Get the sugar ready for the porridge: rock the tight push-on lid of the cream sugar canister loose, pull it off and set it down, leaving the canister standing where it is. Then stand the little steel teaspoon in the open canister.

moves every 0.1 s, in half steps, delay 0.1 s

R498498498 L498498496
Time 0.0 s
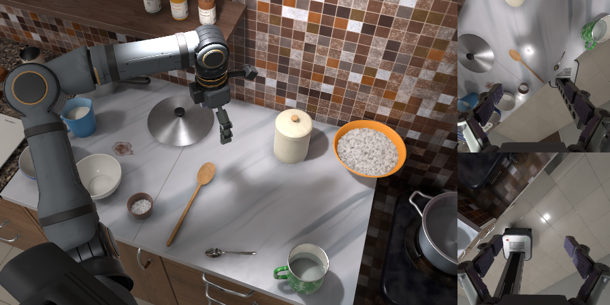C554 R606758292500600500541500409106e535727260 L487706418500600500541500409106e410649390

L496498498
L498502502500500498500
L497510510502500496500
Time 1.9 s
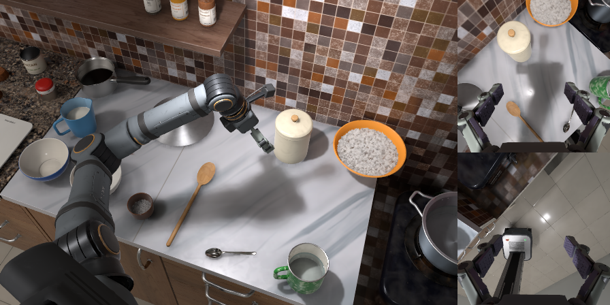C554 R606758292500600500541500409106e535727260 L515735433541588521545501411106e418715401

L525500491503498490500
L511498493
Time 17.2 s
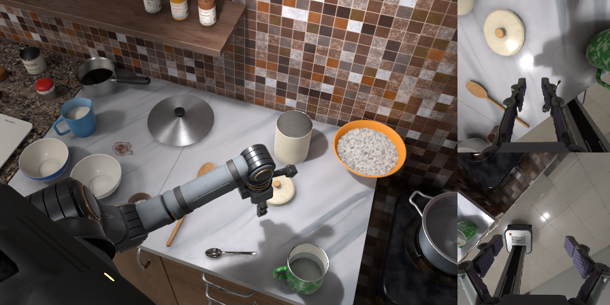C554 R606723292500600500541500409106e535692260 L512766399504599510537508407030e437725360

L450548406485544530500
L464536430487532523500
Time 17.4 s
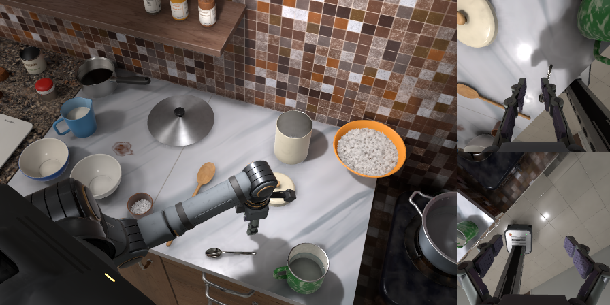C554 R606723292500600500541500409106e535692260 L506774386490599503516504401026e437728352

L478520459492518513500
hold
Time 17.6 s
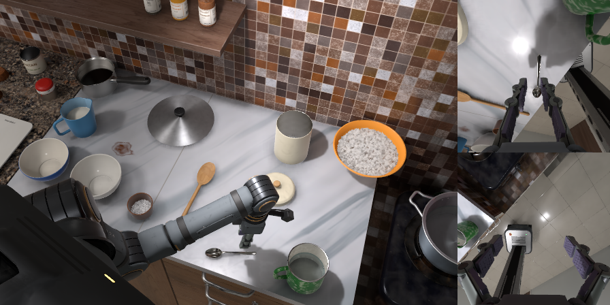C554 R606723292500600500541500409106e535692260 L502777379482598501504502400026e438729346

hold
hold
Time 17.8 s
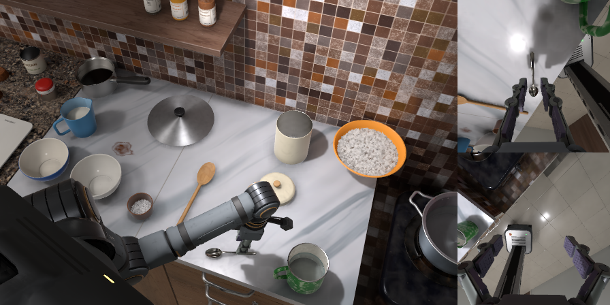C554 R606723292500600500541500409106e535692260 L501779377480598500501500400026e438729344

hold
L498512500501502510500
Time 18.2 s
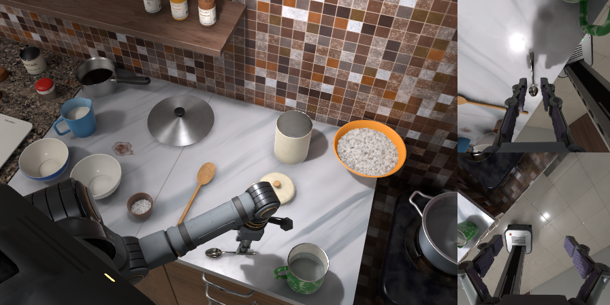C554 R606723292500600500541500409106e535692260 L501779377480598500501500400026e439729344

L504550500501500530500
L502548500501500524500
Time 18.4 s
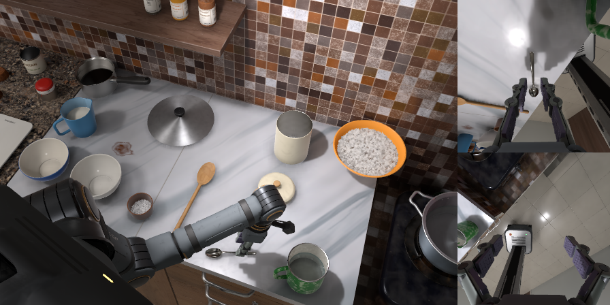C554 R606723292500600500541500409106e535692260 L501782377471596500500500400026e443729343

L500540500500502514500
L498530500
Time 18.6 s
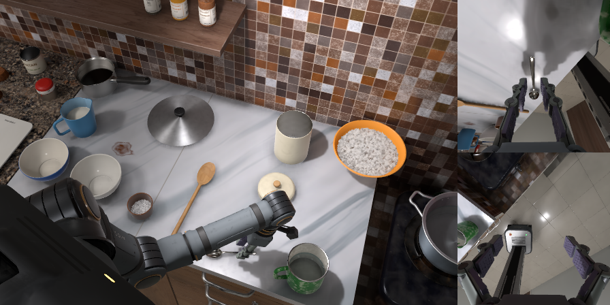C554 R606723292500600500541500409106e535692260 L502787378463593500500500400026e449728343

L496524500
L496516498
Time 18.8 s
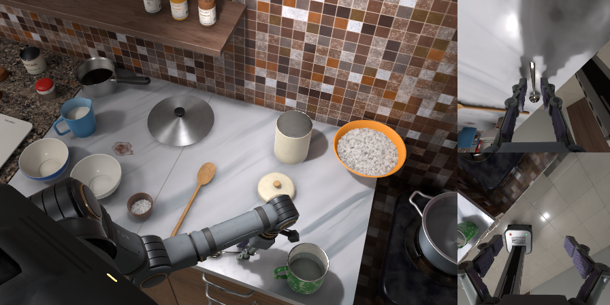C554 R606723292500600500541500409106e535692260 L502790378460592500500500400026e451727343

L498508498
L498508498500500498490
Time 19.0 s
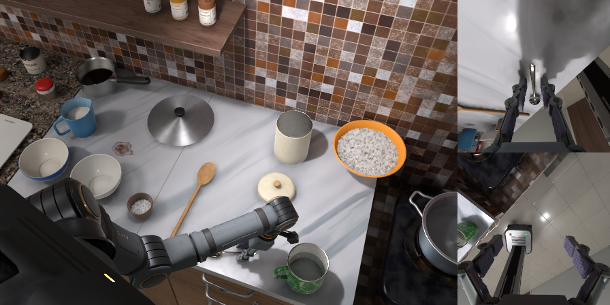C554 R606723292500600500541500409106e535692260 L502791378460592500499500400026e451727343

hold
hold
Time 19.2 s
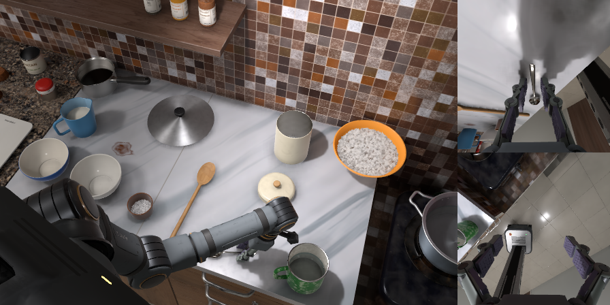C554 R606723292500600500541500409106e535692260 L502791378461592501499500400026e451727343

hold
hold
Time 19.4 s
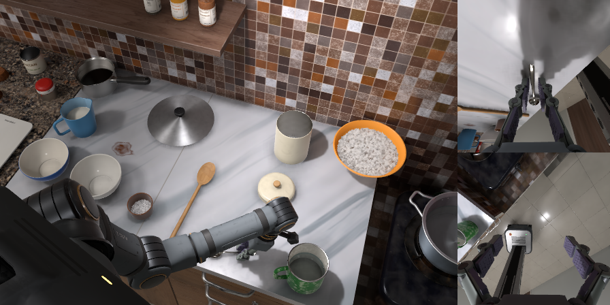C554 R606723292500600500541500409106e535692260 L502791377461592500499500400016e451727343

hold
L498506502500500500492
L498506502500500500492
L498506502500500500492
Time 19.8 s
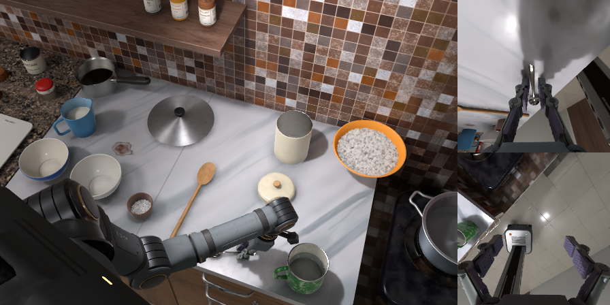C554 R606723292500600500541500409106e535692260 L502791377461592500499500400016e451727343

L496506502500500500493
L496506500
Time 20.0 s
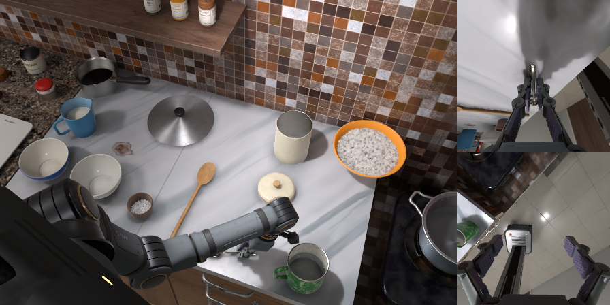C554 R606723292500600500541500409106e535692260 L502792377461592500499500400009e451727343

hold
hold
hold
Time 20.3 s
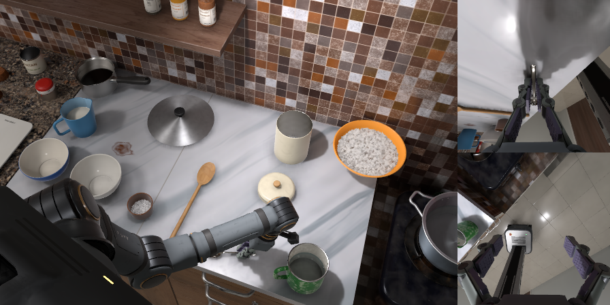C554 R606723292500600500541500409106e535692260 L502792377461592500499500400007e451727343

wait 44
L496486500500500498500
L498466502501498494500
L501436506500498478500
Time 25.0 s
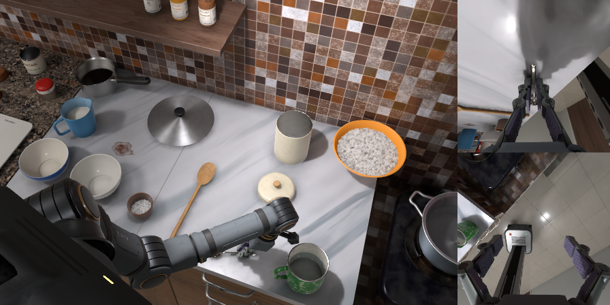C554 R606723292500600500541500409106e535692260 L502792377461592500499500400007e451727343

L508414517502496460500
L523408547508490449500
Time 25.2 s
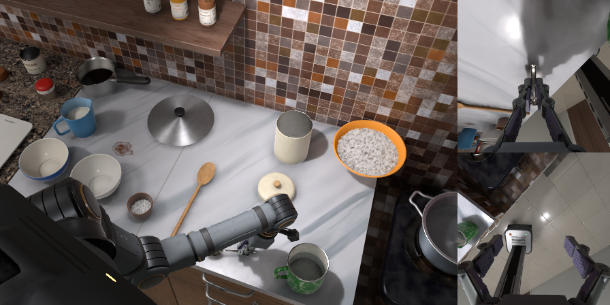C554 R606723292500600500541500409106e535692260 L502789378462593500500500400007e449728343

L537412583512484449500
L552420612513478453500
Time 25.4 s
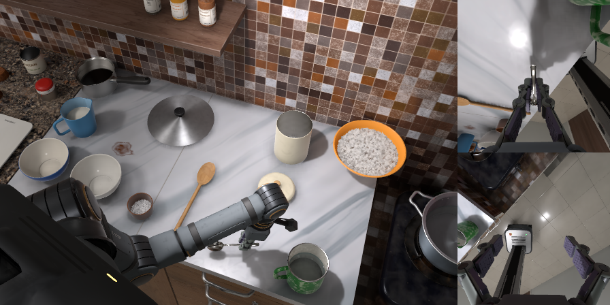C554 R606723292500600500541500409106e535692260 L504780380478598501502502400007e442729345

L560426627513476455500
L562428630515474455500
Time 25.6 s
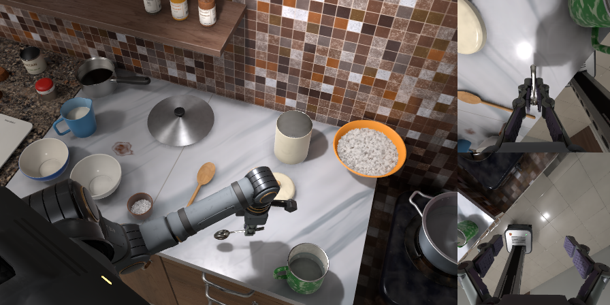C554 R606723291500600500541500409106e535692260 L506774386489599504506504400007e438727354

L560428627517474456500
L558424625517472456500
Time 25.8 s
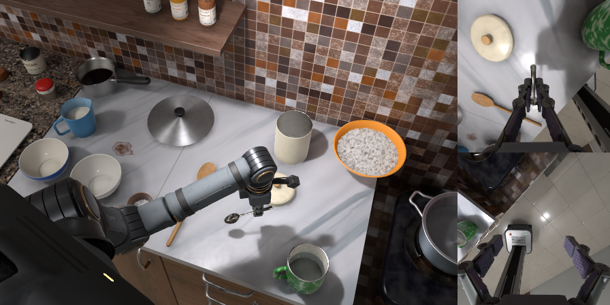C554 R606723292500600500541500409106e535692260 L513767400504600508516507402007e437724362

L556422625517472456500
L558422627517474456500
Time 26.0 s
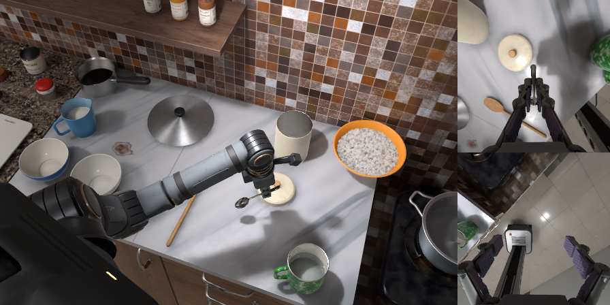C554 R606723292500600500541500409106e535692260 L518761411515598513525509404007e436720369

L558424629517474456500
L560426629517474456500
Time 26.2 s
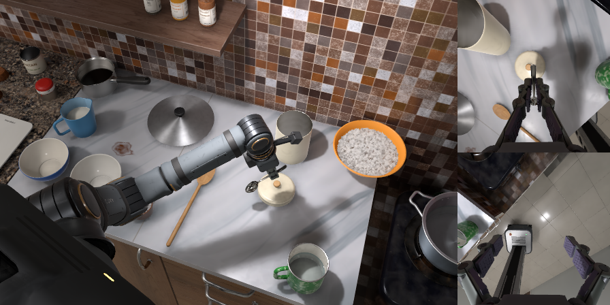C554 R606723292500600500541500409106e535692260 L523755421526595519534510406007e436717375

L558424627517472456500
L558422627519474456500
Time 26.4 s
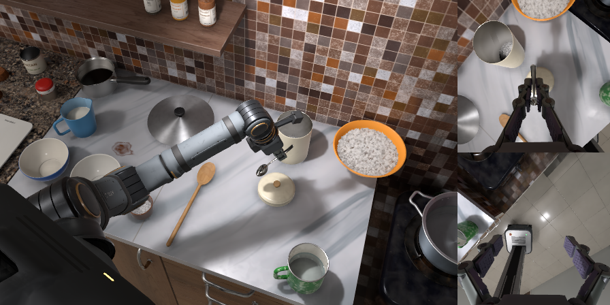C554 R606723292500600500541500409106e535692260 L527751429534591524539509409007e437713380

L556422625519474456500
L553426617519474458500
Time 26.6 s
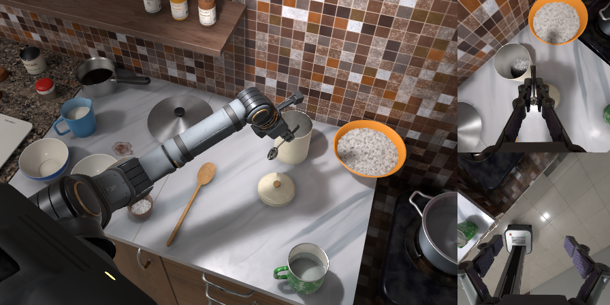C554 R606723292500600500541500409106e535692260 L534743443544584532549507413007e440710383

L547434606516476462500
L537446583513482469500
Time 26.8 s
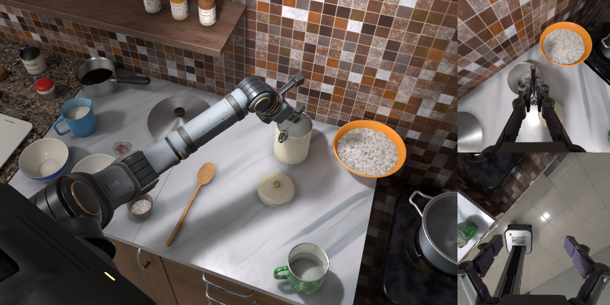C554 R606723292500600500541500409106e535692260 L539737454552576539556505417007e443707385

L526460559511486477500
L515474532
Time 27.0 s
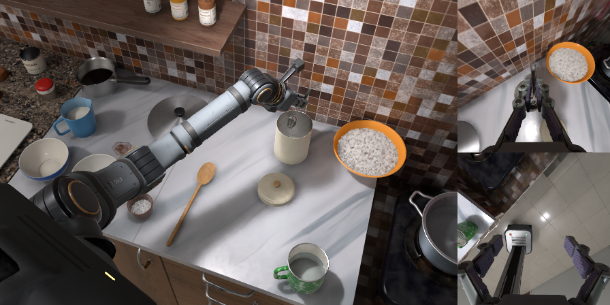C554 R606723292500600500541500409106e535692260 L543733462556569545561502421007e447705386

L505486513
hold
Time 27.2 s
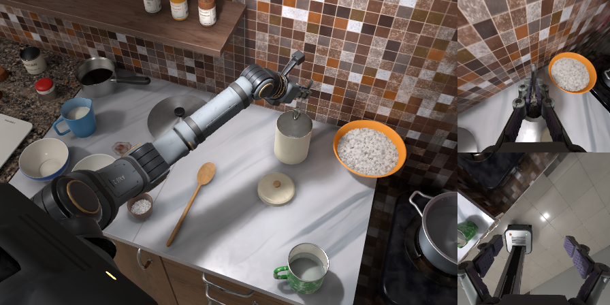C554 R606723292500600500541500409106e535692260 L544731465558566548563500423007e449704386

hold
hold
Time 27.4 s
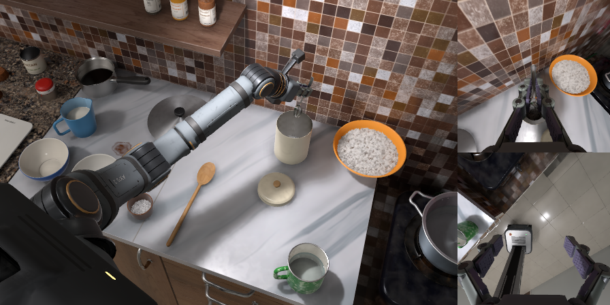C554 R606723292500600500541500409106e535692260 L545730466558565549564500423007e449704386

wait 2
L498518496500500498500
L498542496
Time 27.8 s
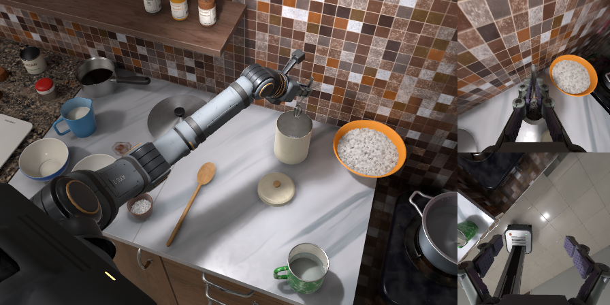C554 R606723292500600500541500409106e535692260 L545730466558565549564500423007e449704386

L496576496
L498596496
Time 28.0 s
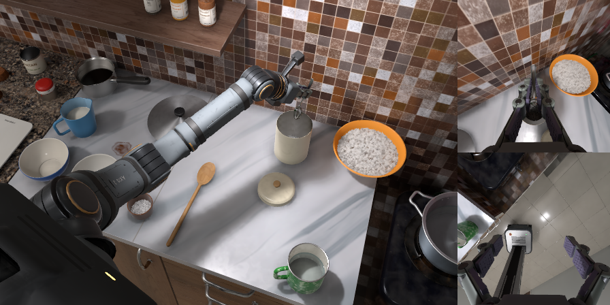C554 R606723292500600500541500409106e535692260 L545733466559564549564500423007e449705386

L496614496
L498618496
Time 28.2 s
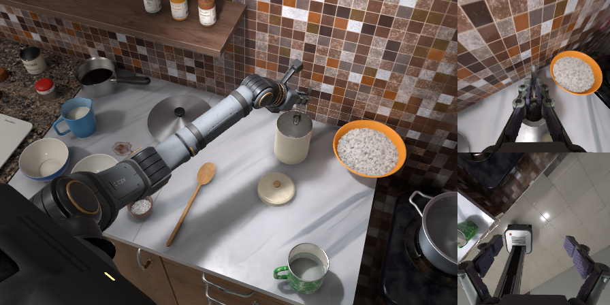C554 R606723292500600500541500409106e535692260 L545740466559564549564500423007e450706384

L496610496502498500500
L498592496
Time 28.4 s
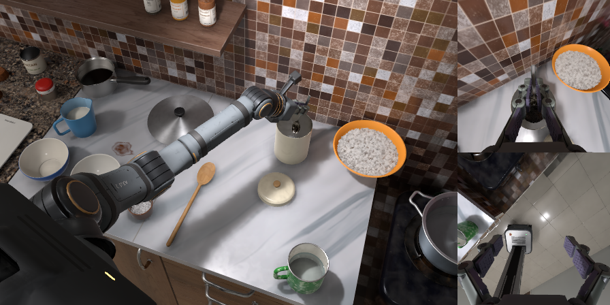C554 R606723292500600500541500409106e535692260 L545748467559564549564499423007e452707382

L496570496
L498552496
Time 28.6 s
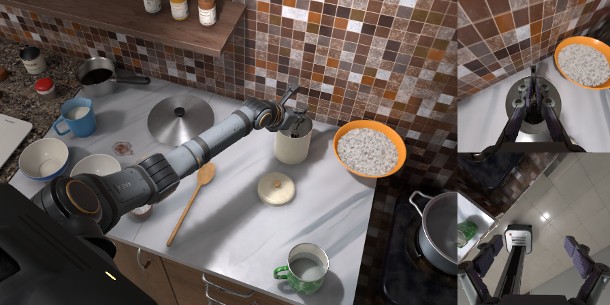C554 R606723292500600500541500409106e535692260 L545760467559564549565500424007e454707381

L496540496
L498530496
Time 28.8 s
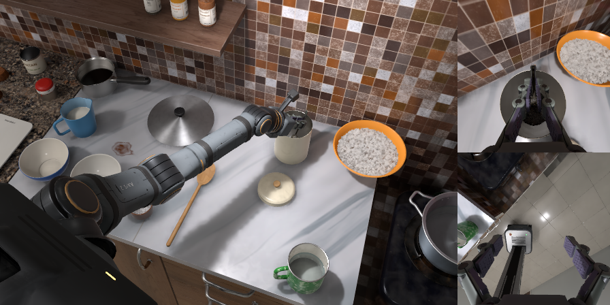C554 R606723292500600500541500409106e535692260 L545765467559564550565500424007e457706381

L496518496500500500500
hold
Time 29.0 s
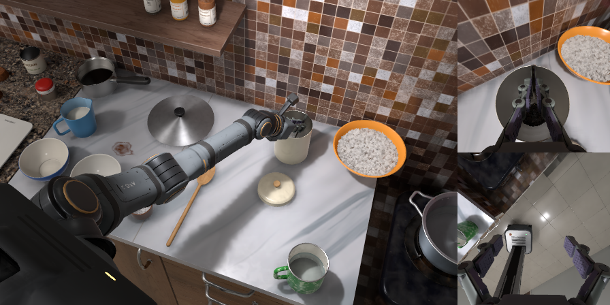C554 R606723292500600500541500409106e535692260 L545768467559564550565500424007e459705380

L496498496
hold
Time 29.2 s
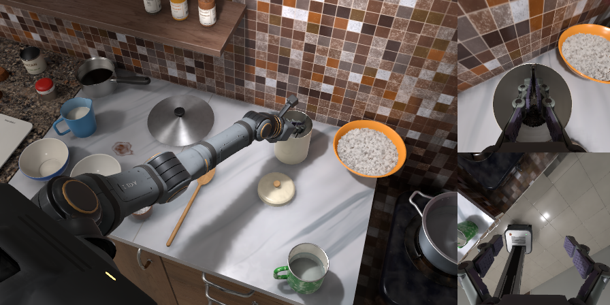C554 R606723292500600500541500409106e535692260 L545770467559564550565500424007e460705381

hold
hold
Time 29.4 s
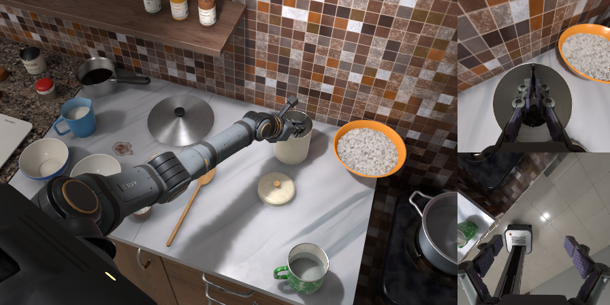C554 R606723292500600500541500409106e535692260 L545770467559564550565500424007e460705381

hold
hold
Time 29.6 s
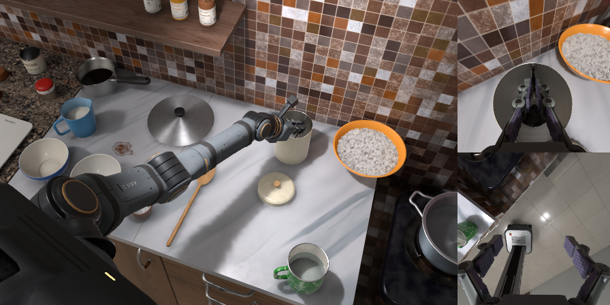C554 R606723292500600500541500409106e535692260 L545770467559564550565500424007e460705381

L497494494
hold
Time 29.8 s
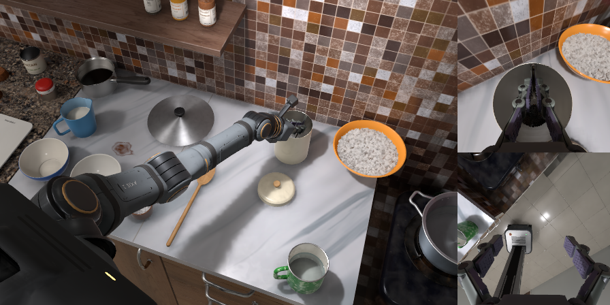C554 R606723292500600500541500409106e535692260 L545770467559564550565500424007e460705381

L497494494
hold
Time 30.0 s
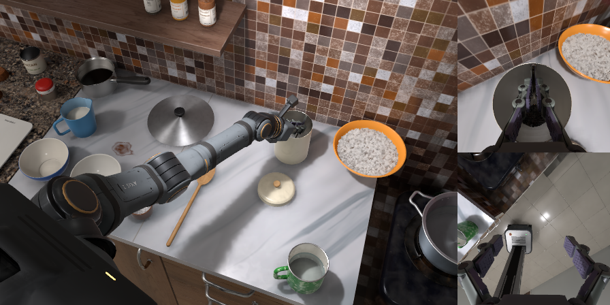C554 R606723292500600500541500409106e535692260 L545769467559564550565500424007e460705380

hold
hold
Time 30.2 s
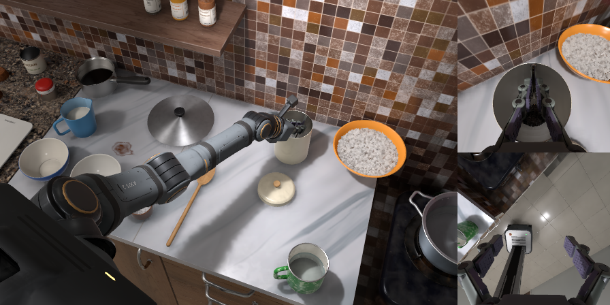C554 R606723292500600500541500409106e535692260 L545769466559564550565500424007e460705380

L496496496500500500515
hold
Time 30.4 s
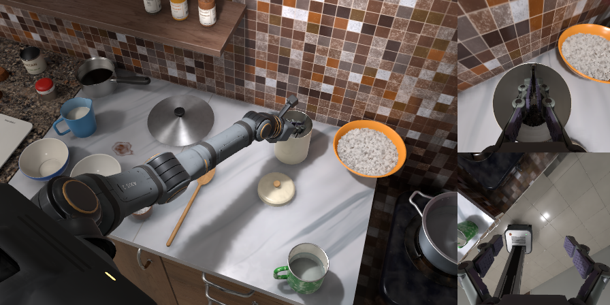C554 R606723292500600500541500409106e535692260 L545769466559564550565500424007e460705380

hold
hold
